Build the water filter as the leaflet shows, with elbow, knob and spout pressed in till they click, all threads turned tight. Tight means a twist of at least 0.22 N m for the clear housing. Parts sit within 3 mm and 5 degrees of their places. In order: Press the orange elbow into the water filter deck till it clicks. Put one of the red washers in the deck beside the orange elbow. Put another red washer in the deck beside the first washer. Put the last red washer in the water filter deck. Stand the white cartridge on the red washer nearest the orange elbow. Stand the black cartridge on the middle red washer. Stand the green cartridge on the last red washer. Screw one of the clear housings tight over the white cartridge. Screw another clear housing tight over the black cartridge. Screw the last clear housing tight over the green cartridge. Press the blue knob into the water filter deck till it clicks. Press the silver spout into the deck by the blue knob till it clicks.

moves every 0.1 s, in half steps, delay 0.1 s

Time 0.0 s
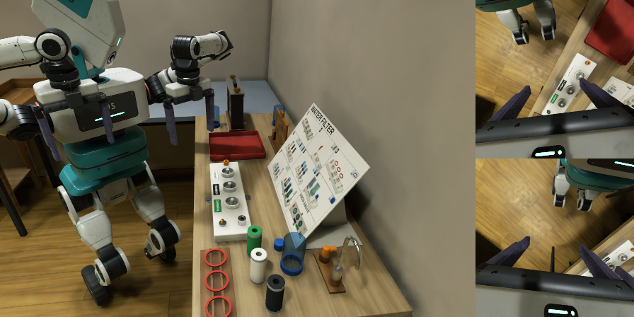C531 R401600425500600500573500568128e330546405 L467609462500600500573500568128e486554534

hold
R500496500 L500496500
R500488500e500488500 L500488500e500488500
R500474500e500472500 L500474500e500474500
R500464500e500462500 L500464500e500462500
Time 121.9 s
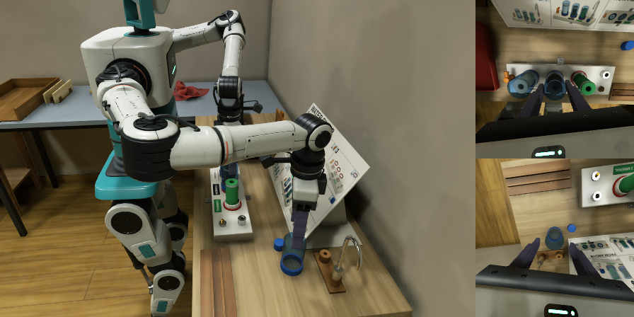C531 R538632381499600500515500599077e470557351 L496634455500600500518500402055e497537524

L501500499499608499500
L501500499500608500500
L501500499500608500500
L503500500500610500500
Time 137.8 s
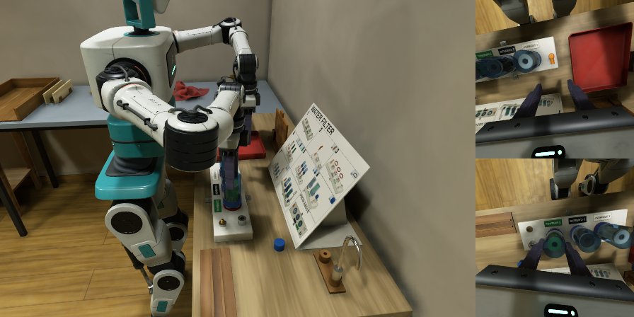C531 R498633434500600500526500597054e484559360 L510628494501600500492500600066e496547566

R501502499500610500500
R501504499500610500500
R501504499500610500500e499500499
R501502499500610500500
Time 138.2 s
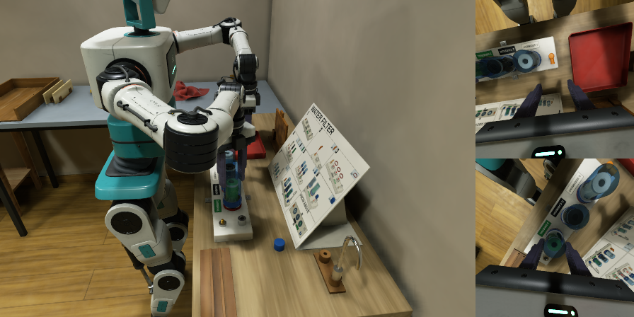C531 R498633434500600500589500546054e484559360 L510628494501600500492500600066e496547566

R501504499500608500500
R501504499500608500500
R501504499500610500500
R501504499500610500500e500498500
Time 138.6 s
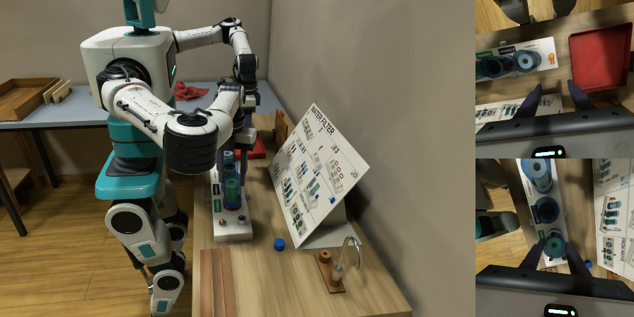C531 R499633434500600500594500466054e483560360 L510628494501600500492500600066e496547566

R501504499500610500500
R501504499500610500500
R501504499500608500500
R501504499500608500500
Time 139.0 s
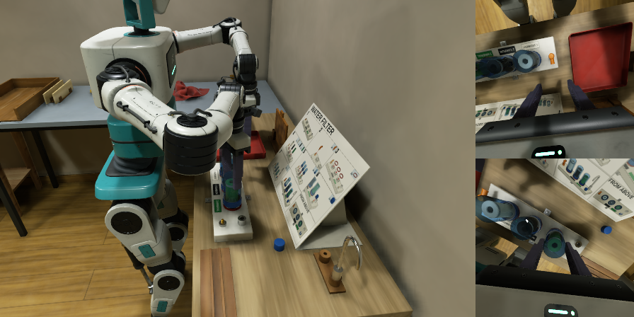C531 R499633434500600500538500407054e483560360 L510628494501600500492500600066e496547566

R500504500500610500500e501498501
R500504500500610500500
R500504500500610500500
R500504500500610500500
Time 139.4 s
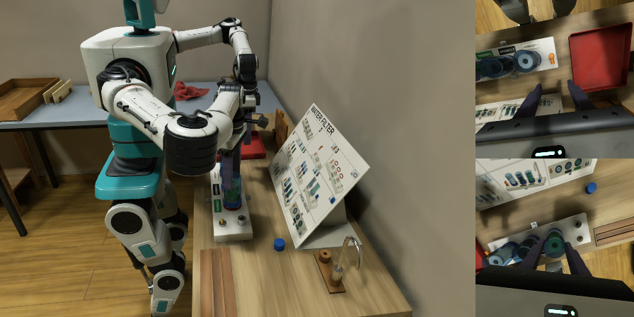C531 R499633433500600500449500414054e483561360 L510628494501600500492500600066e496547566

R500504500500608500500
R500504500500600500512
R500504500500564500500
hold
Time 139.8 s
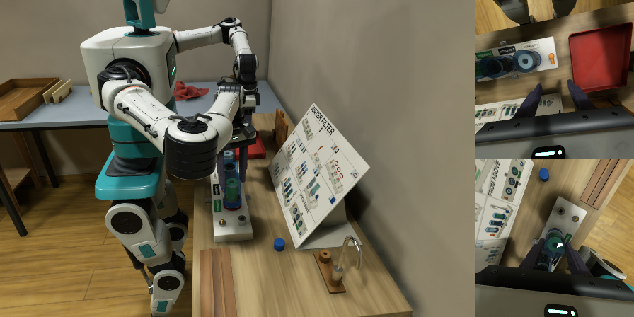C531 R499633433500600500405500467054e483562360 L510628494501600500492500600066e496547566

R501502501500504500500
hold
R500500500
hold
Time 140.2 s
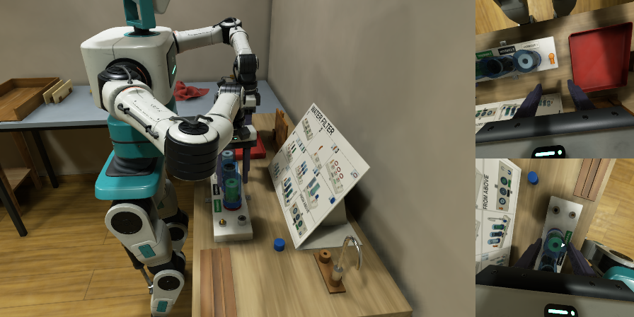C531 R499633434500600500403500477066e483563360 L510628494501600500492500600066e496547566

hold
R500500500500454500500e499490496
R500500500500408500500
R500498500500392500500
R500500500500392500500
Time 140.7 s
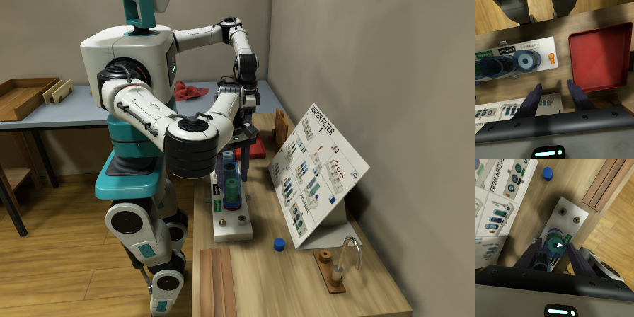C531 R499633434500600500416500446066e483562360 L510628494501600500492500600066e496547566

R500500500500392500500
R500500500500392500500e499492496
R500500500500392500500
R500500500500392500500
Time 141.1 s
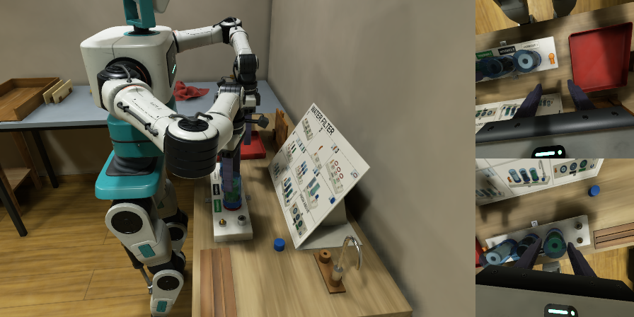C531 R499633433500600500484500401066e483561360 L510628494501600500492500600066e496547566

R500500500500390500500
R500500500500390500500e499494496
R500500500500392500500
R500500500500392500500
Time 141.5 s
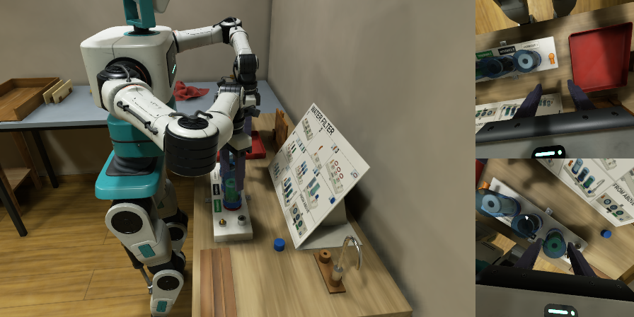C531 R499633434500600500563500422066e483560360 L510628494501600501492500600066e496547566

R500500500500392500500
R500500500500392500500e501494501
R500500500500392500500
R500500500500392500500
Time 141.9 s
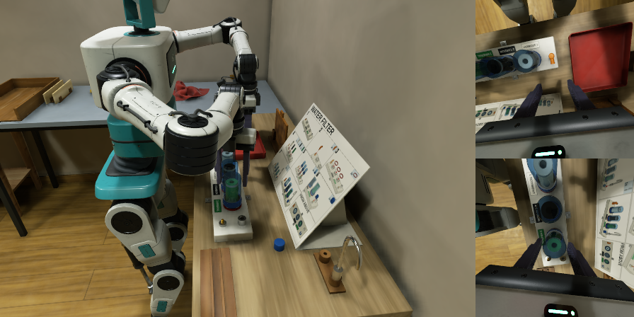C531 R499633434500600500600500504066e483559360 L510628494501600501492500600066e496547566

R500500500500392500500
R500500500500392500500e501494501
R500500500500392500500
R500500500500392500500
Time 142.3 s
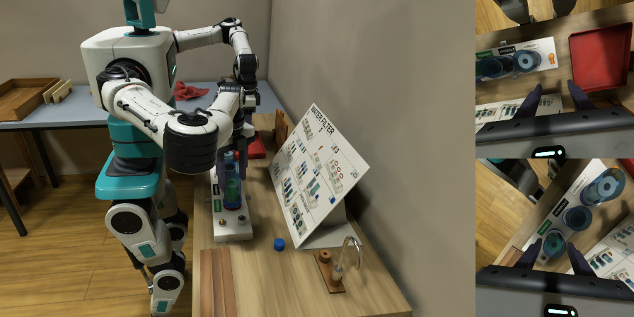C531 R499633433500600500572500569066e483559360 L510628494501600500492500600066e496547566

R500500500500392500500e503492503
R500500500499398501500
R500500500499438501500
R500500500500480500500
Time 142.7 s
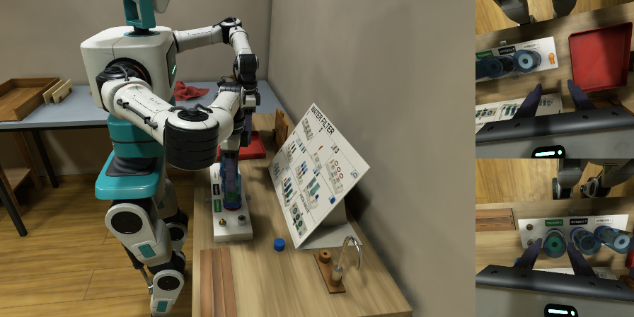C531 R499633434499600500494500600066e484558361 L510628494501600500492500600066e496547566

hold
R500500500500500500482
hold
hold
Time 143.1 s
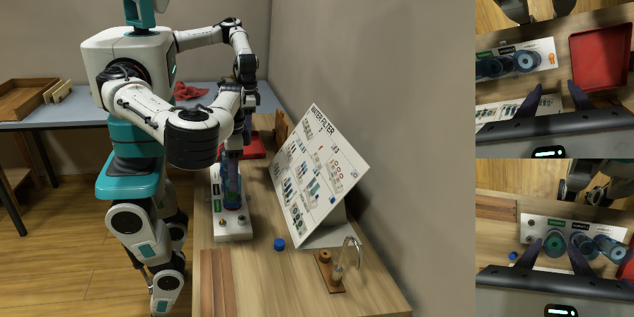C531 R499633434500600500490500599066e484558361 L510628494501600500492500600066e496547566

hold
hold
hold
R500500500500508500492
R500500500500546500500
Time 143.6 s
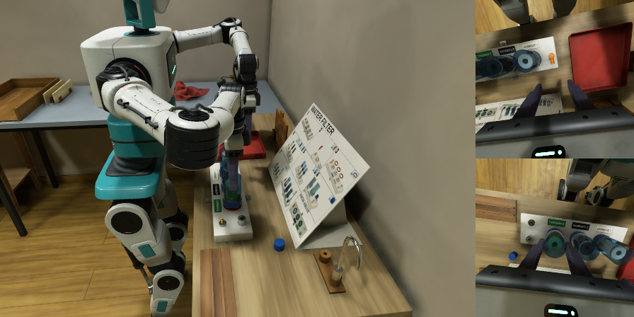C531 R499633434500600500491500600055e484558361 L510628494501600500492500600066e496547566

R500500500500588500500
R500500500500604500500
R500500500500608500500e499502499
R500500500500608500500
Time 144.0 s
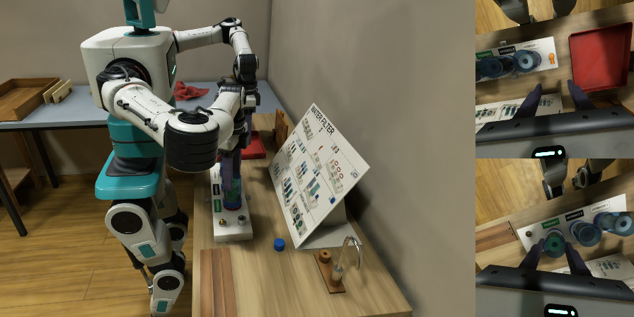C531 R499633433499600500553500585055e483559360 L510628494501600500492500600066e496547566

R500500500500608500500
R500500500500610500500e499502499
R501500501500610500500
R501500501500608500500
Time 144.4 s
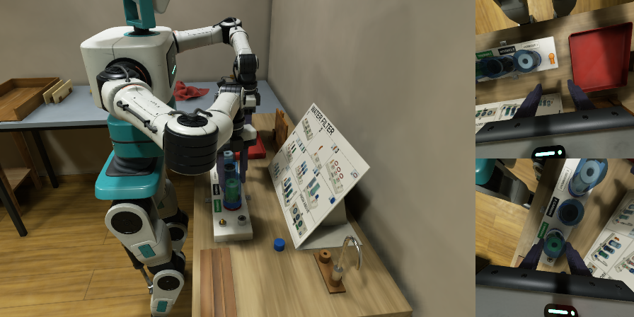C531 R499634433500600500598500518055e483560360 L510628494501600500492500600066e496547566

R501500501500608500500e501500501
R501500501500608500500
R501500501500608500500
R501500501500608500500
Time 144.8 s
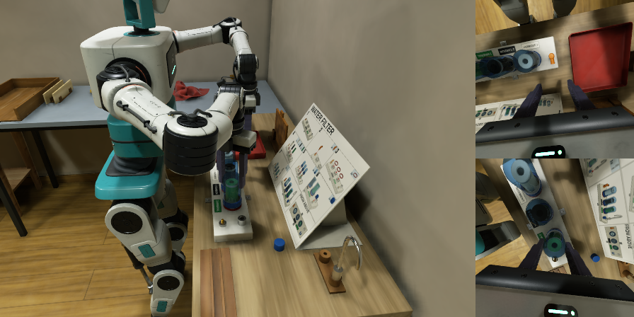C531 R498634433500600500585500448055e483560360 L510628494501600501492500600066e496547566

R501500501500608500500e503498503
R503500500500610500500
R503500500500610500500
R503500500500608500500
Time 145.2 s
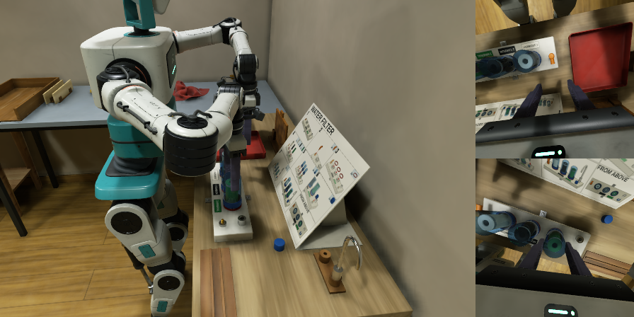C531 R498634433500600500519500402055e483561360 L510628494501600501492500600066e496547566

R503500500500608500500
R503500500500608500500e501500501
R503500500500608500500
R501500499500610500500
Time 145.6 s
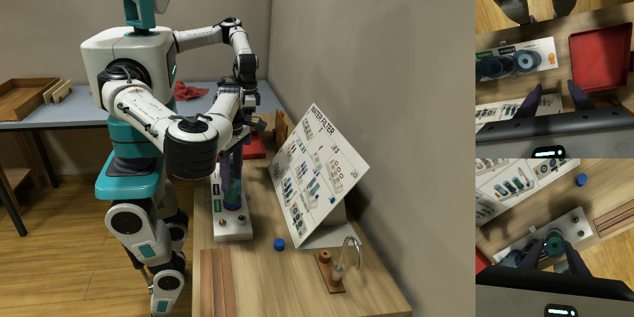C531 R498634434500600500440500420055e483562360 L510627494501600500492500600066e496547566

R501500499500602500511
R501500499500562500500
R501500499500522500500
Re501492501
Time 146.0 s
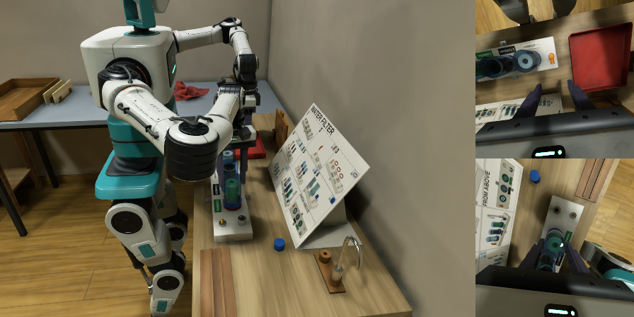C531 R498634434500600500403500476055e483563360 L510628494501600500492500600066e496547566

hold
hold
hold
hold
R500500500500452500500
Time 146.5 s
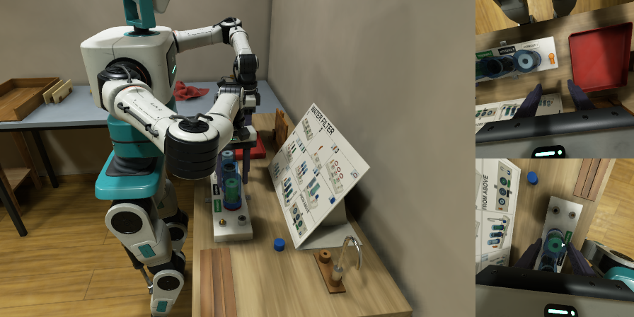C531 R499634433500600500403500478066e483562360 L510628494501600500492500600066e496547566

R500500500500406500500
R500500500500394500500
R500500500500392500500e500496500
R500500500500390500500
